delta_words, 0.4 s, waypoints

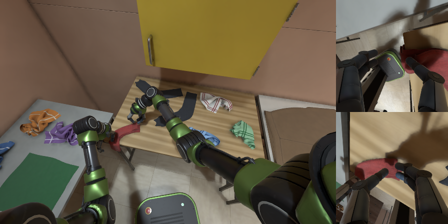R -199 765 475, -29 95 -10, 90 31 31, 14, tips 0 -16 146, 12 15 147, -12 15 146. L -351 784 328, -13 97 -21, 51 24 82, 61, tips 0 40 145, 12 -38 146, -12 -39 146. Base. Head -9 54. Camera 1595, 0 82 58, 100 0 0

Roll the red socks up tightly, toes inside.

R left 24 down 17 near 30 tipaway 0 open 1t500500500i500500500m500501501 L right 0 open 1t500500500i500499500m500500500 B500500500 E500500
